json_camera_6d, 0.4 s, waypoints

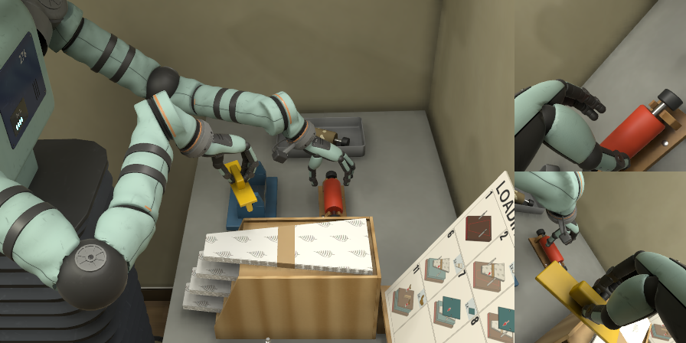R -36 8 1121, 18 74 65, 93 -33 12, 9, tips 13 28 104, 17 50 105, 4 50 106. L 159 20 1347, 13 77 62, -99 7 12, 54, tips 13 -6 105, 18 -72 106, 3 -73 106. Base. Camera 952, -6 -78 -63
{"right": {"position": [-0.036, 0.008, 1.121], "rotation": [-0.308, -0.585, 0.751, 0.935, -0.333, 0.123], "gripper": 0.009, "thumb": [0.013, 0.028, 0.104], "index": [0.017, 0.050, 0.105], "middle": [0.004, 0.050, 0.106]}, "left": {"position": [0.159, 0.020, 1.347], "rotation": [-0.054, 0.628, -0.776, -0.990, 0.070, 0.125], "gripper": 0.054, "thumb": [0.013, -0.006, 0.105], "index": [0.018, -0.072, 0.106], "middle": [0.003, -0.073, 0.106]}, "base": [0.000, 0.000, 0.000]}

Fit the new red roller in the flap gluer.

{"right": {"position": [-0.036, 0.008, 1.121], "rotation": [-0.308, -0.585, 0.750, 0.935, -0.334, 0.123], "gripper": 0.000, "thumb": [0.014, 0.044, 0.100], "index": [0.017, 0.040, 0.102], "middle": [0.004, 0.044, 0.102]}, "left": {"position": [0.166, 0.049, 1.371], "rotation": [-0.053, 0.629, -0.776, -0.990, 0.069, 0.124], "gripper": 0.047, "thumb": [0.013, -0.010, 0.105], "index": [0.018, -0.069, 0.106], "middle": [0.003, -0.068, 0.106]}, "base": [0.000, 0.000, 0.000]}
